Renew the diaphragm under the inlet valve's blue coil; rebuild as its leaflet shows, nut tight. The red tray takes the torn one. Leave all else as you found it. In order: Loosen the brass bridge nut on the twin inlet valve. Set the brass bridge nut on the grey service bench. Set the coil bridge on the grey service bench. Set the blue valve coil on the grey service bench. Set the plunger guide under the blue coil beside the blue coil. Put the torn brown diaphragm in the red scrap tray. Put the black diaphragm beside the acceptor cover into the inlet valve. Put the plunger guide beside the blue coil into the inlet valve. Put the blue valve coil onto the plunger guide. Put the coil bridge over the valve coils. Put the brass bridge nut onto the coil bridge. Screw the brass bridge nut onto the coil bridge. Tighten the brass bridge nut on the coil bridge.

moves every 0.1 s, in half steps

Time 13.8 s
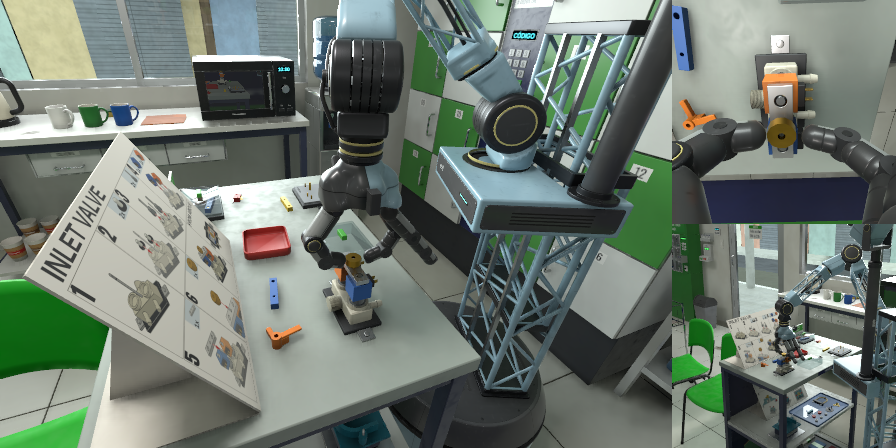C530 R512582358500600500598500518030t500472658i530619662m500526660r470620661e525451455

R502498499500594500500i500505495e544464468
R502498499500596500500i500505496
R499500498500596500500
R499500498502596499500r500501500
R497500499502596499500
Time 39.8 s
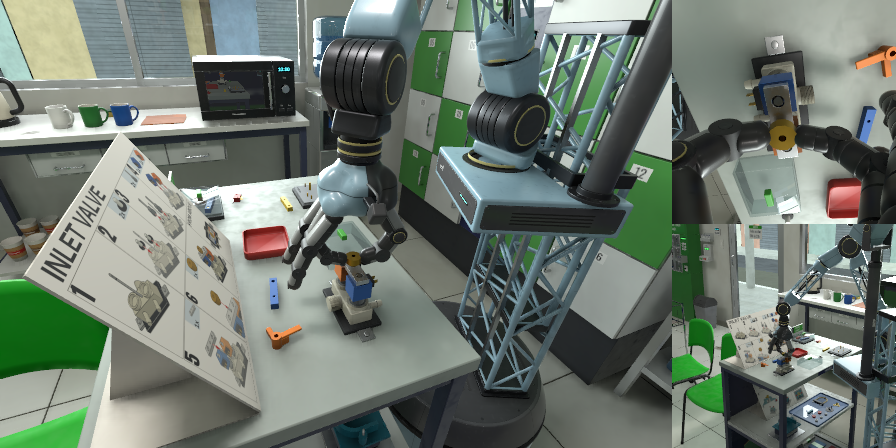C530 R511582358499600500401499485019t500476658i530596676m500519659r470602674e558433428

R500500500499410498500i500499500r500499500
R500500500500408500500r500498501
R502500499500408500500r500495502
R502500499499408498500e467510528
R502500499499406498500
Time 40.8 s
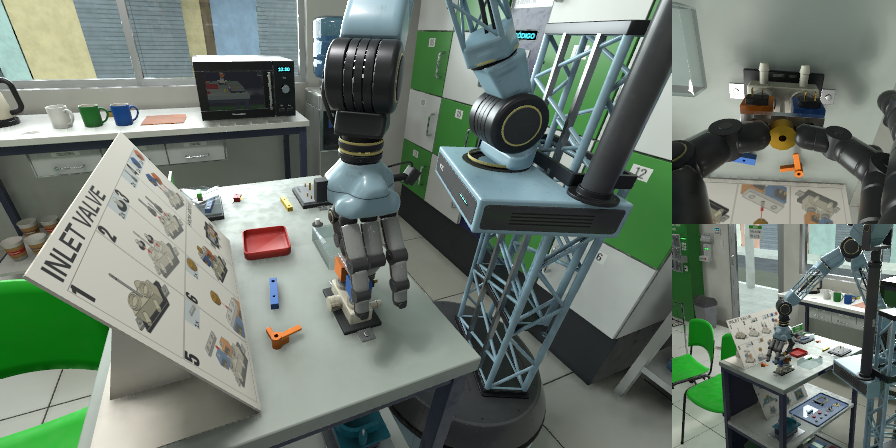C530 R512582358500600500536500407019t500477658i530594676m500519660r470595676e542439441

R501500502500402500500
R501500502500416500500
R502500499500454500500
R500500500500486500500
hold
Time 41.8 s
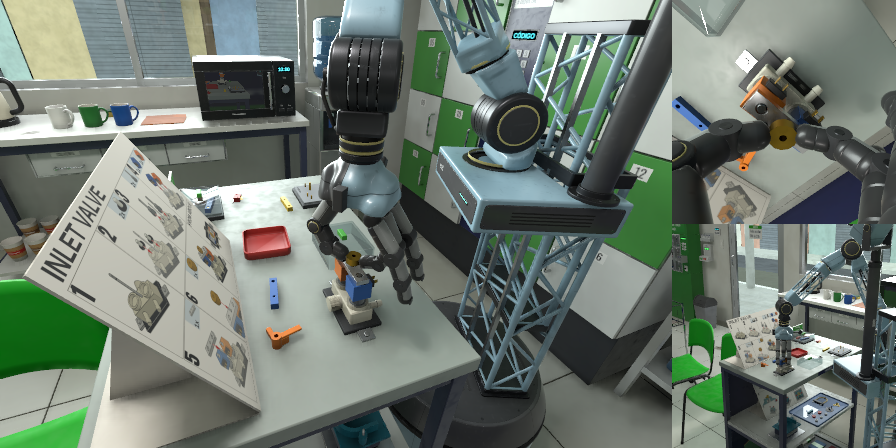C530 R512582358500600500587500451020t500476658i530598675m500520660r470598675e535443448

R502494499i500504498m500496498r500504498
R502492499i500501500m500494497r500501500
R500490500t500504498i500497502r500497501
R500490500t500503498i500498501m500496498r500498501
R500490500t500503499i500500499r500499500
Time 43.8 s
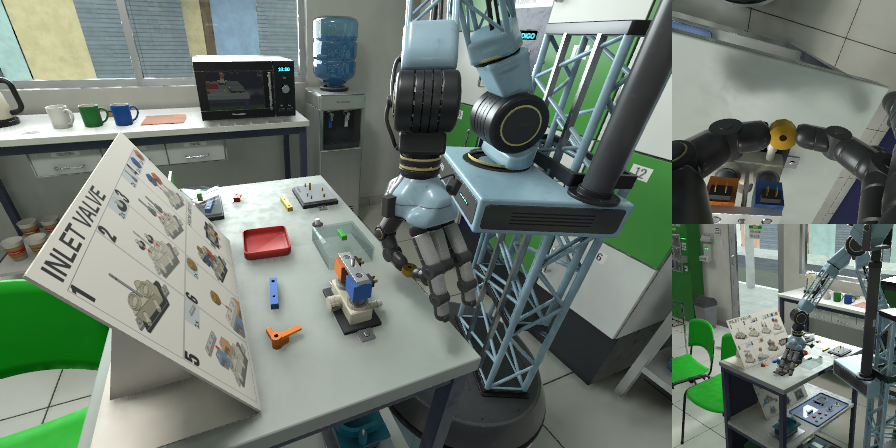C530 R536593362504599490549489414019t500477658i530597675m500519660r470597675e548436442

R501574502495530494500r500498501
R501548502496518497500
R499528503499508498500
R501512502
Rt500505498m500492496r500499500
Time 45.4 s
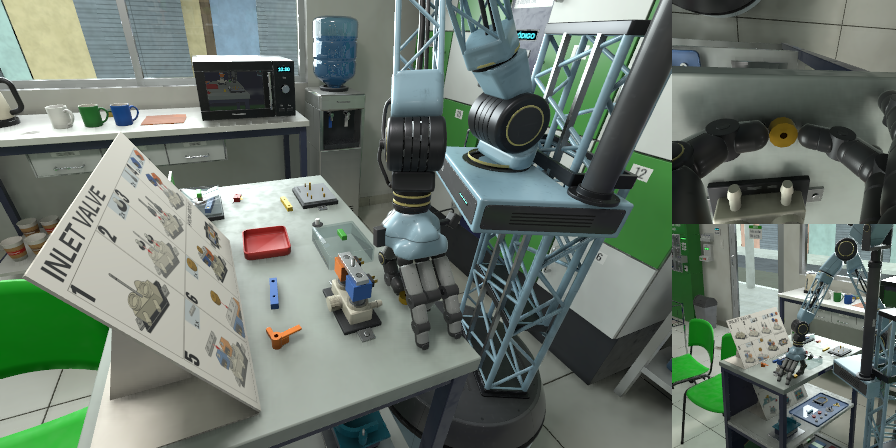C530 R537606362505599486535485407027t500473657i530596676m500523660r470596676e542441434

R500486500499494503500t500498500i500522486m500503500r500520488
R500472500499484503500i500518487r500516489
R500456500500470504500r500512490
R497446499501456506500t500502501i500509492m500499500r500511491
R500440500504446507500t500503500i500505496m500498499r500506495
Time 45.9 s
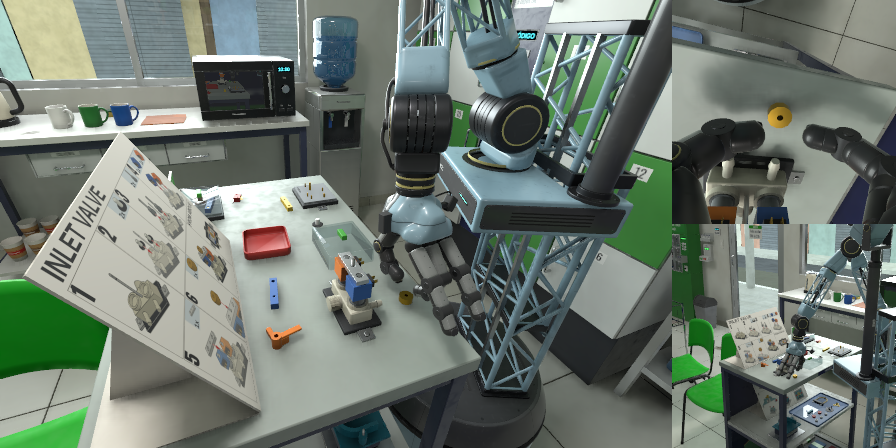C530 R537597362504599487555487417032t500471657i530621660m500527660r470621660e545438441

R500436500504442507500t500504499i500499501m500495498r500499501
R496434497504442507500t500500499i500502499m500499500r500501499e506494551
R493436499504442507500t500502499i500498502m500496499r500498502
R483446497503446505500t500499501i500502498m500501501r500503498
R470458495503450505500i500501499m500501501
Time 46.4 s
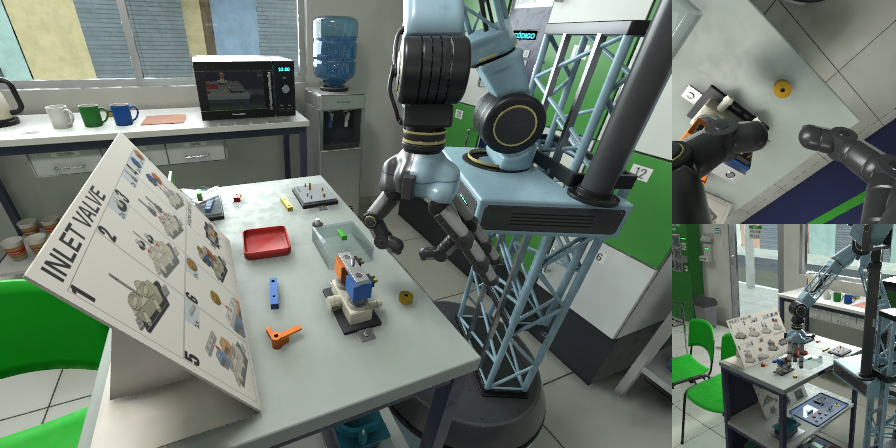C530 R535580362502600492590495457026t500474657i530623659m500523659r470623658e547436454

R455474491505450504500
R444486491505446504500
R436494490504444503500
R436500490505444504500
R441508490505446504500
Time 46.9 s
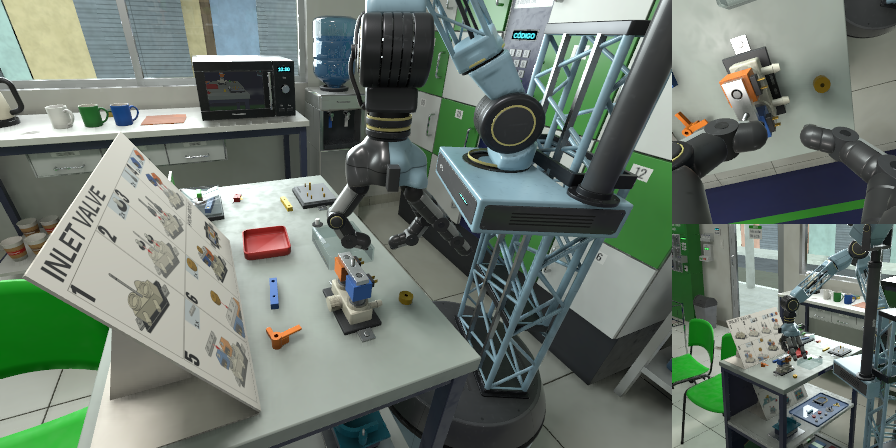C530 R522575360502600497600498503028t500473658i530625657m500524660r470625657e532446459

R451516491504452503500
R466522495504468503500
R483522497504484503500
R496512497501494502500
R500504500
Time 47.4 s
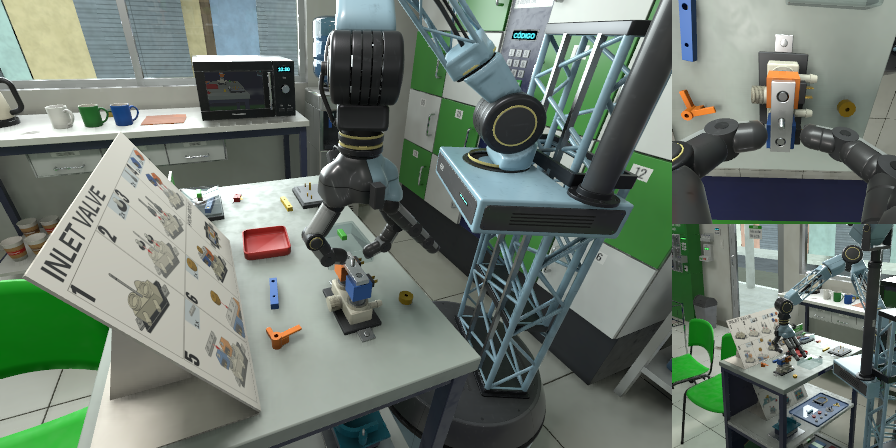C530 R512580358501600500594499535028t500473658i530625657m500524660r470625657e522454458

hold
hold
R500508500
R499514503t500502500m500498500
R501518502t500505500m500495500
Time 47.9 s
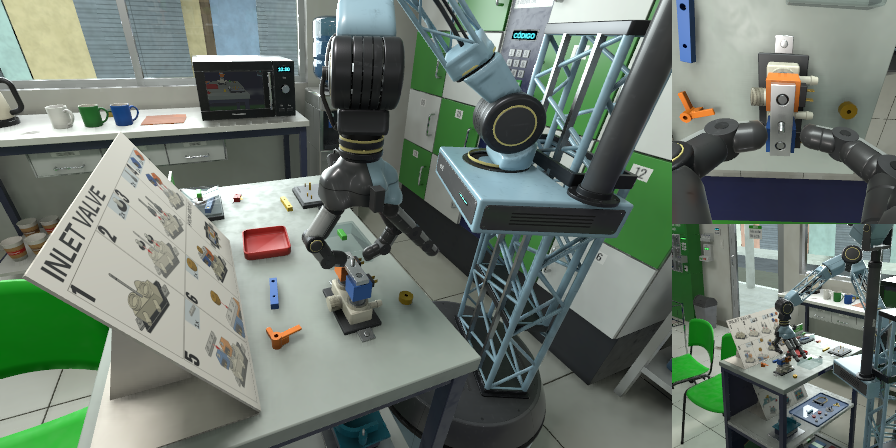C530 R512582359500600500594500534028t500473658i530625657m500524660r470625657e522454458

R500516500
R500510500t500504500m500495500
Rt500503500m500495500
Rt500503500m500495500
Rt500503500m500495500
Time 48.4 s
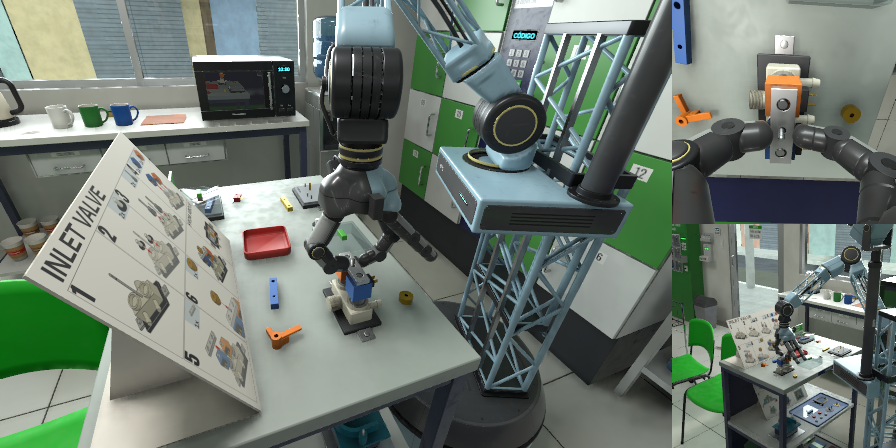C530 R512584359500600500594500534015t500478658i530625657m500517660r470625657e521455457

Rt500500499m500499499
Rt500501498i500497503m500496497r500498502
Rt500503497i500493506m500494496r500494506
Ri500493506m500493496r500491508
R500494500t500505498i500492506m500493497r500492507
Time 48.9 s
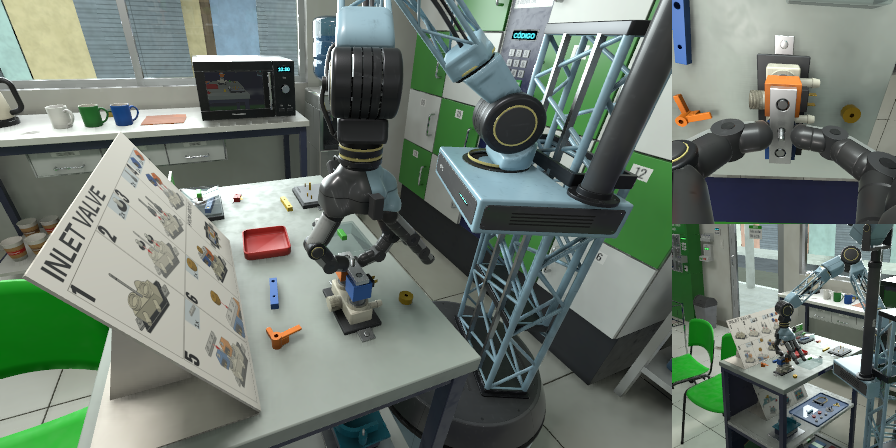C530 R512584359500600500594500534015t500478658i530619662m500516660r470620661e521455457

R500488500i500492506r500492506
R500480500i500492506r500492506
R500474500i500492505m500492497r500493505
R500474500t500506497i500492505
R500480500i500492505
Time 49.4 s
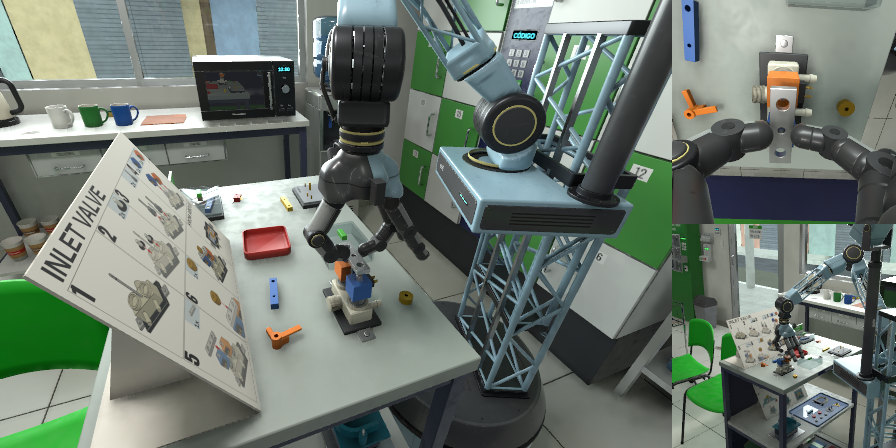C530 R512579359500600500594500534014t500478658i530607670m500516660r470607671e523453458

R500490500i500492505
hold
hold
R510498511500502500500
R522496525500506500500
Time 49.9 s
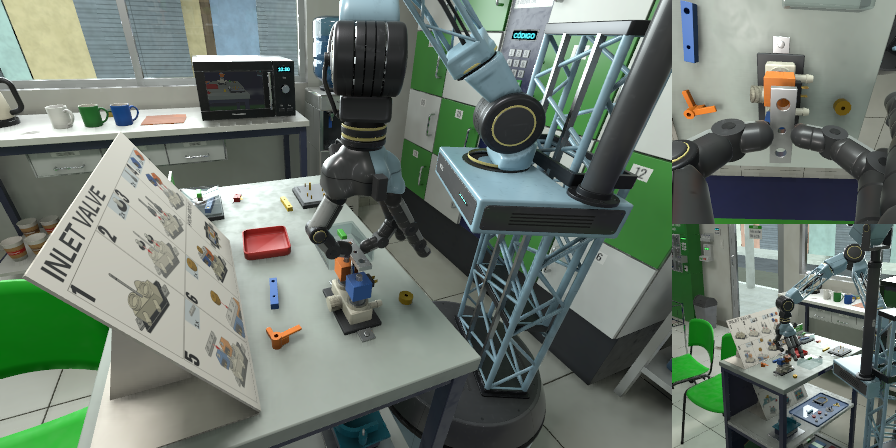C530 R513578360500600500594500533014t500479658i530600675m500516661r470606671e524452459

R538498544500510500500e531476529
R552504559500512500500
R560506570500514500500
R563510571500514500500
R554532562501514497500
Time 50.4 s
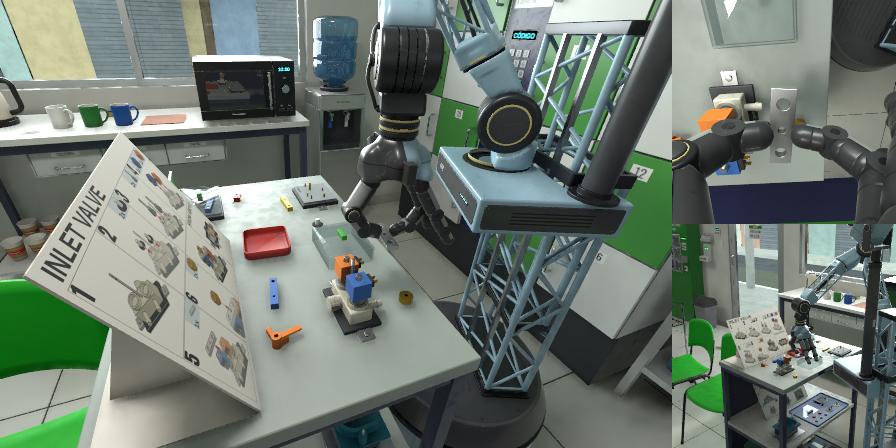C530 R528580377499600500598501521014t500479658i530600675m500516661r470606671e538442468

R540554547501516497500
R522576525502516499500
R509586509500514500500
R503580501499508498500
R501562502500504500500
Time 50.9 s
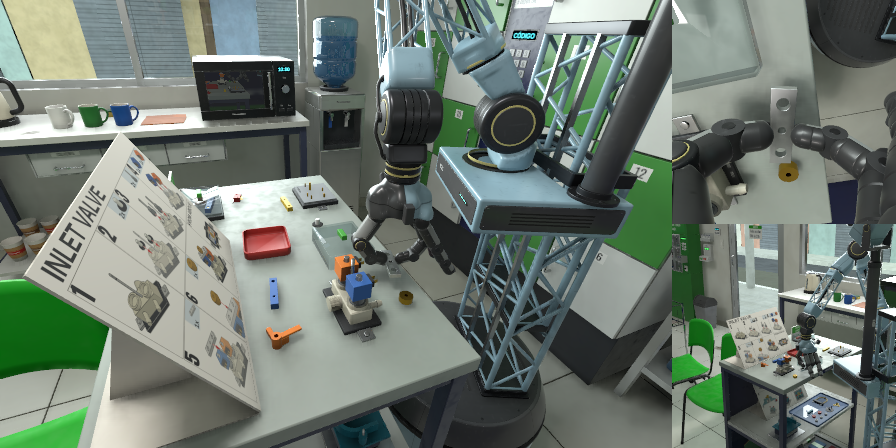C530 R532601382501600500600499510014t500479658i530600675m500516661r470606672e534445460

R501540502
R502524499
R500510500
R500502500500500500500e493506504
Re494504505
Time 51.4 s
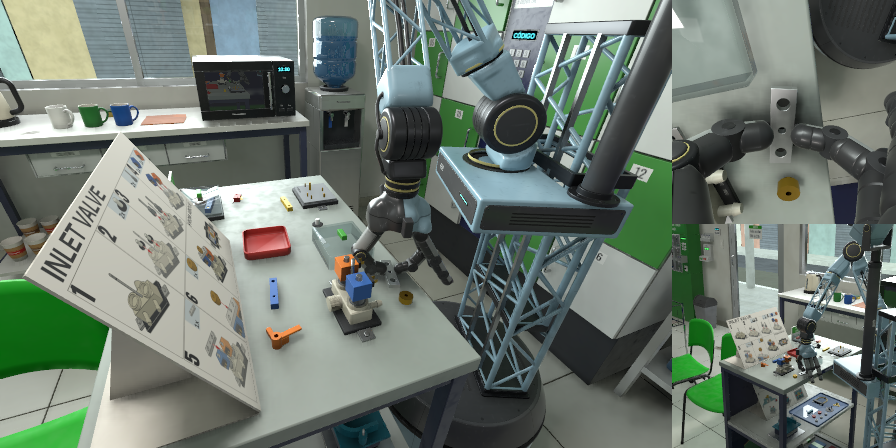C530 R533605381500600500600500509014t500479658i530600675m500516661r470606672e530447455

hold
Rt500504498m500493496r500501499
Rt500501500m500498499
Rt500499500m500501500r500501500
R500500500500498500500
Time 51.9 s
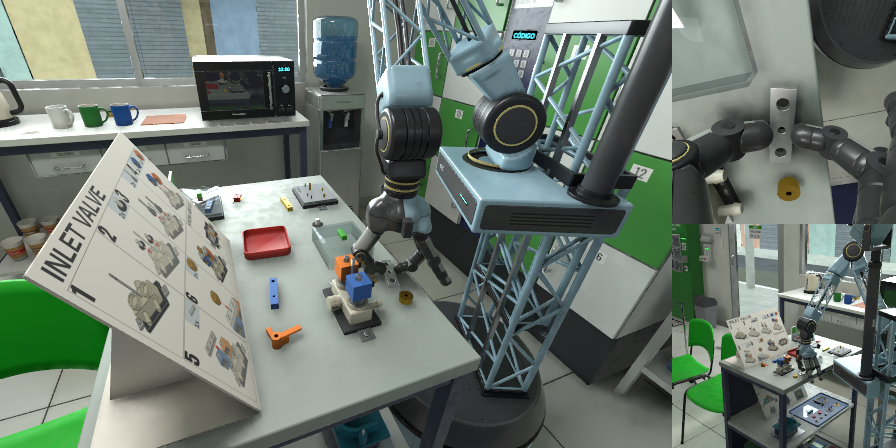C530 R533605381500600500600500509015t500478658i530600675m500516661r470604673e529448456

Rt500499500m500502500
Rt500497500i500508495m500505500r500508495
Rt500495500i500514491m500507500r500513491
Rt500496500i500519487r500512491
R501496502t500501500m500501500r500509493
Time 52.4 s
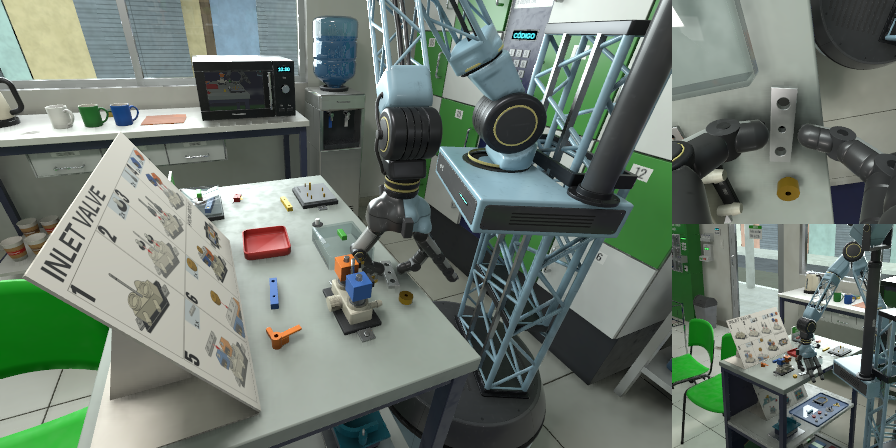C530 R532605381500600500599500510025t500474658i530612667m500522661r470616665e529448456

R501484502t500499500i500512491m500502500r500508493
R498466501500498500500t500496500i500507494m500505500
R498440501500494500500t500491500i500505496m500509500r500504496
R500418500501492497500t500489500m500511500
R500404500501490497500t500489503m500511504r500502499
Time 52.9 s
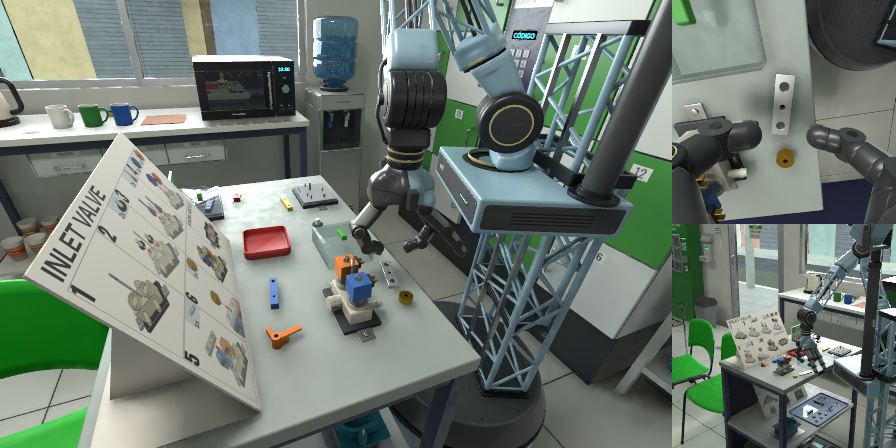C530 R533590382500600500599499515042t500467658i530625657m500532661r470624658e537442464

R498402496501488497500m500507504
R491412482501490497500
R480430465501490497500
R467458445501490497500
R459482429501490497500
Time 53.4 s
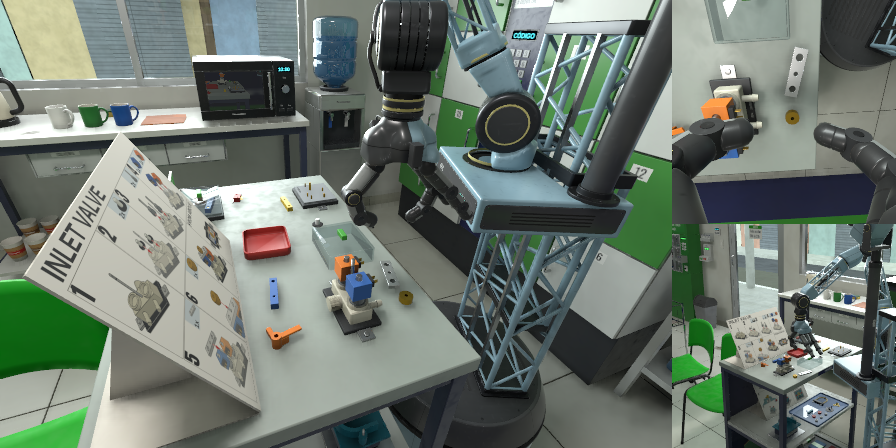C530 R528572375502600501597498524053t500461661i530624657m500537665r470625657e541440471

R454498418501490497500e430542446
R451504413500490500500t500500501e429546440
R457520425500490500500
R469542444500492500500
R481548467498494501500
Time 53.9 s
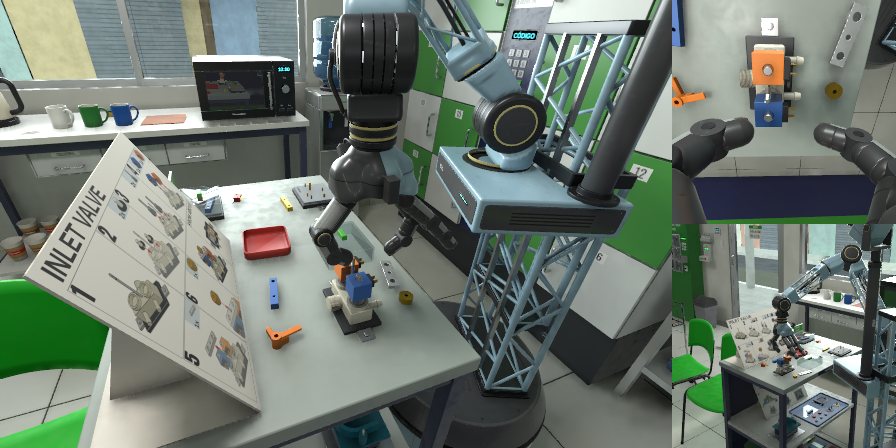C530 R516578354504600502594495533053t500461662i530624657m500537665r470625657e523453455

R493540486
R499524498498498501500
R501510502t500499500
hold
hold
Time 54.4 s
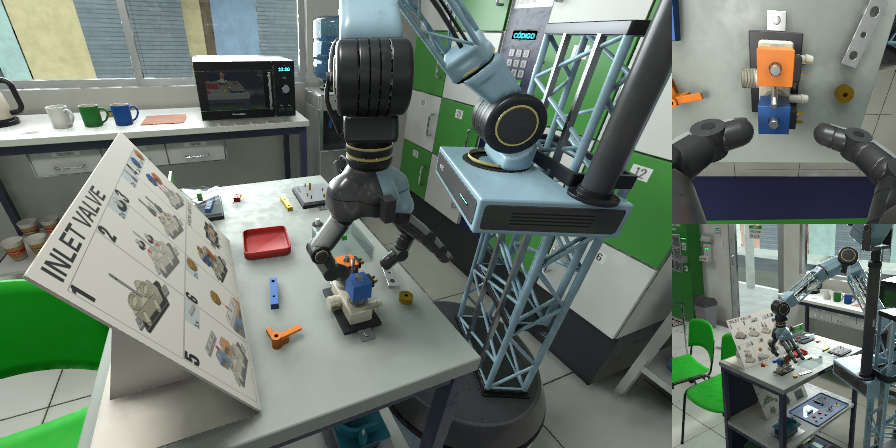C530 R516582353504600501594496534054t500460662i530624657m500537665r470625657e520456452

R500510500
R500522500
R501528502
R499530503t500502497m500498497
R500526500t500506495m500495495
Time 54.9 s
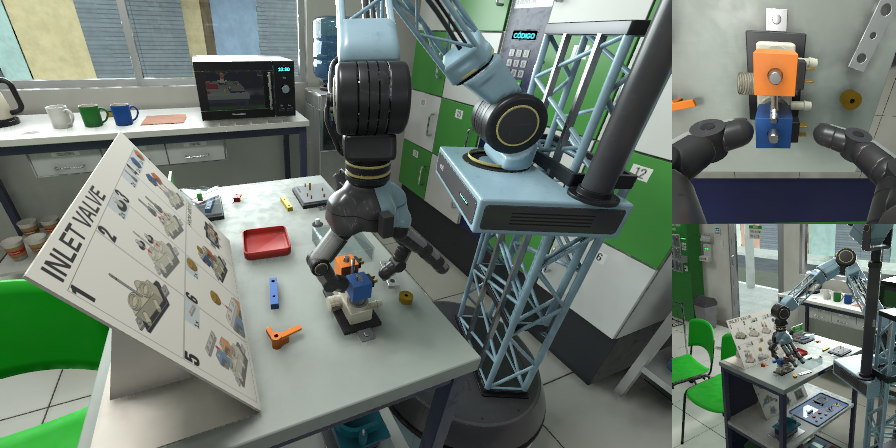C530 R516588353504600501594496534052t500461661i530624657m500536663r470625657e518458451

R500520500t500509496m500492496
R501512502t500509498m500496498
Rt500504500m500496499
Rt500496503r500499501
Rt500497503i500497503m500493497r500494505
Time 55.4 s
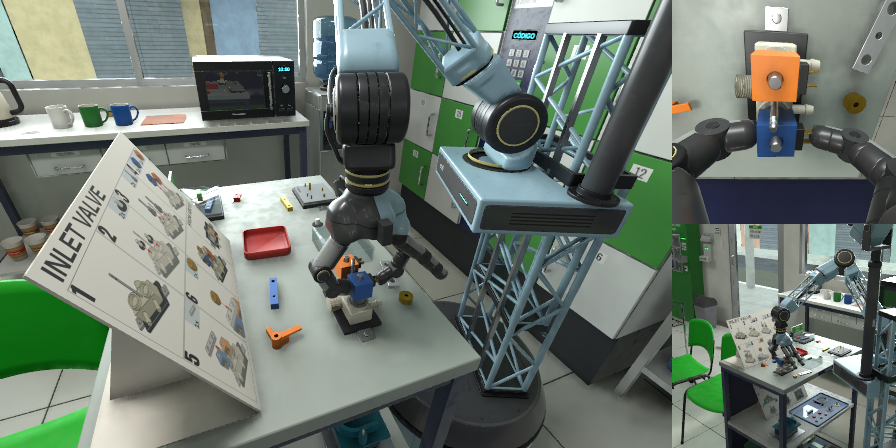C530 R516590353504600501594496534043t500465660i530624657m500532660r470624657e516459450

Rt500500502i500492506m500491497r500493506
Rt500503500i500491507m500493498r500492506
Rt500505497i500492506m500494499r500492506
R500500500t500506496i500492506r500492506
Ri500492505m500494499r500492505
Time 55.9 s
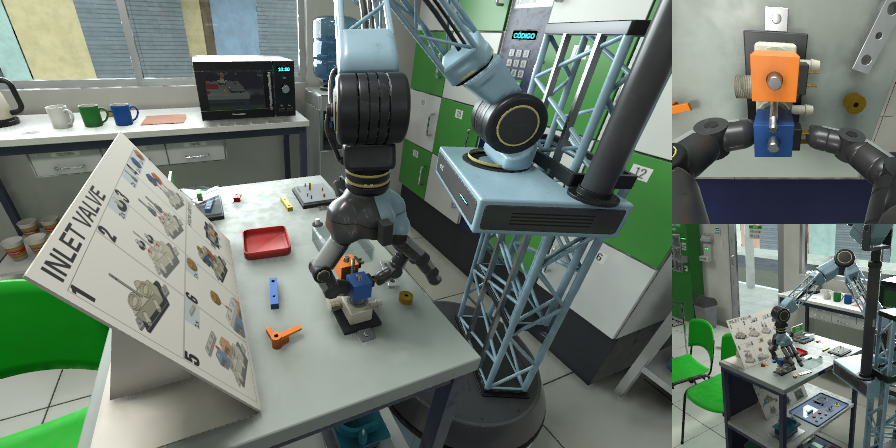C530 R516591353504600501594496534042t500465660i530614666m500530660r470614666e517459450

R502494499i500492505r500492505
R502486499i500492505m500493498r500492505
R502474499t500504498i500492505r500492505
R500466500i500492505r500492505
R500460500i500493503r500492504
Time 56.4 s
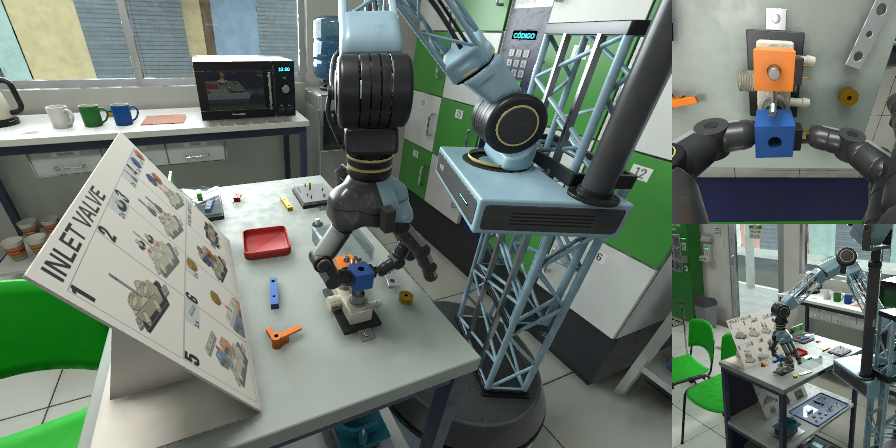C530 R516586353504600501594496534042t500465659i530601673m500530660r470602673e519457451

R500458500
R498464501
R500474500i500497501r500497501
R500486500
hold
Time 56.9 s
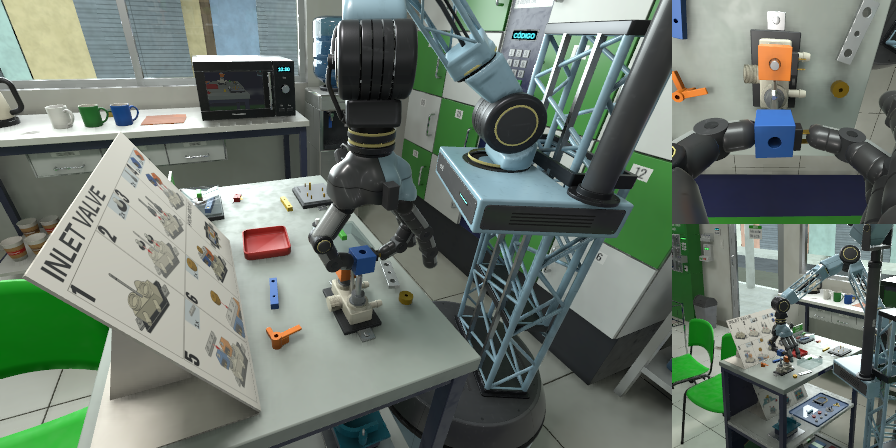C530 R516577353504600501594496534042t500465659i530595676m500530660r470595676e522454454

hold
hold
R509502487500502500500
R519504470500506500500
R528512454502510499500e489512456
R533518445501512497500e486518446
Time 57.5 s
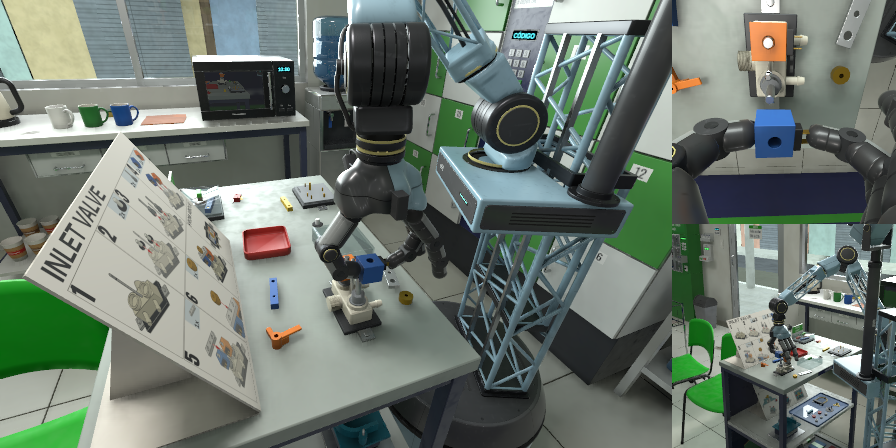C530 R520579347504600502595496530042t500465659i530595676m500530660r470594676e521455448

R534526443499514498500e489518443
R534534447499514498500e490520440
R530558453500516496500
R523580461500518496500
R513580478499516498500
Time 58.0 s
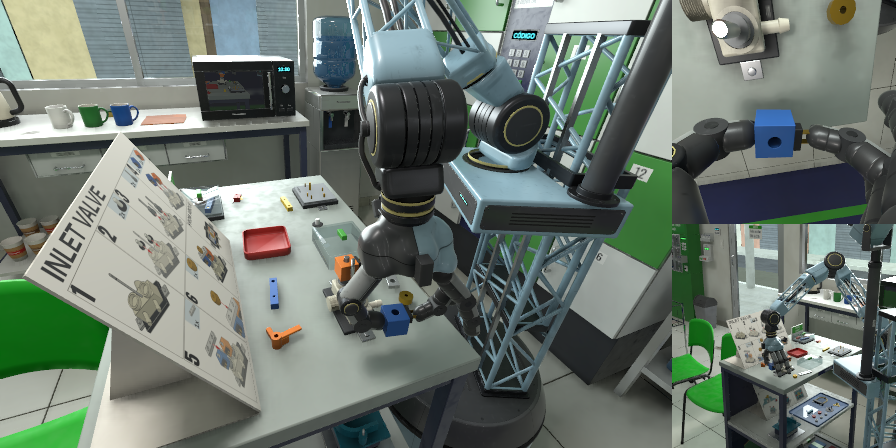C530 R527590334507600502598492517042t500465658i530595676m500530660r470594676e516463430

R507566492499512498500
R504546498499508498500
R500528500
R501510502
hold
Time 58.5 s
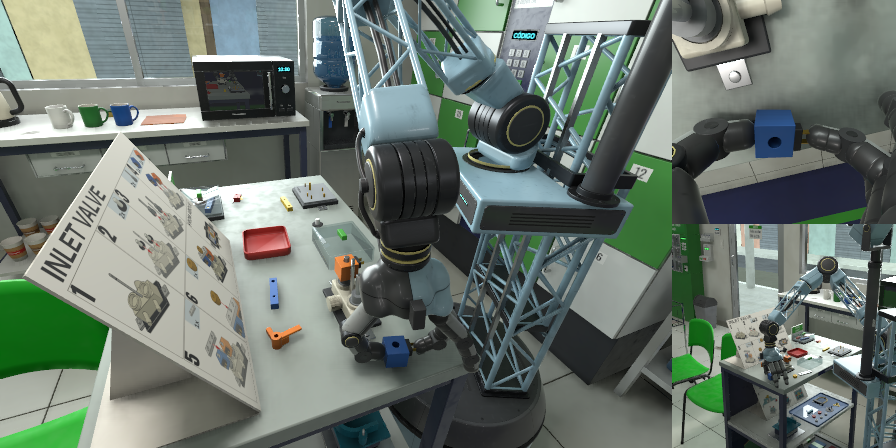C530 R529604332509600501599491509042t500465658i530595676m500530660r470594676e513468425

hold
R500500500
Rt500503498m500494498
Rt500501500m500498500
Rt500499500m500501500
hold
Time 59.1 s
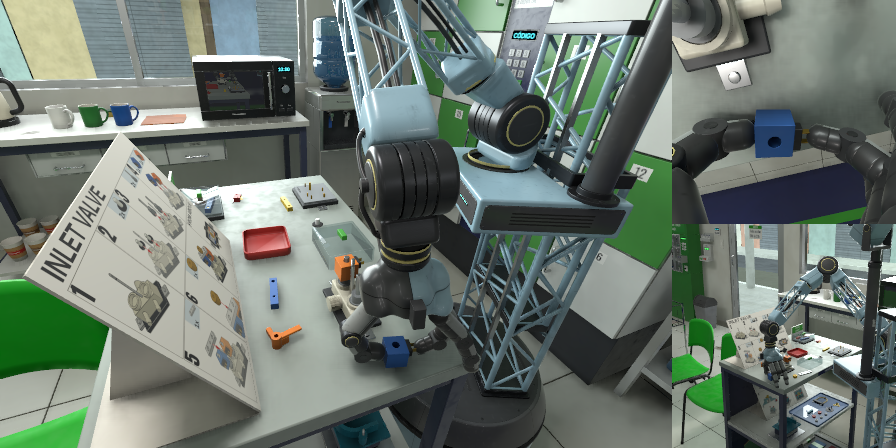C530 R529604332509600501599491509043t500464659i530595676m500531661r470594676e513468425

Rt500499500
Rt500499500m500501500
Rt500497501m500503500
Rt500493506i500510495m500508505r500510495
R500496500t500495506i500517491m500508506r500519489
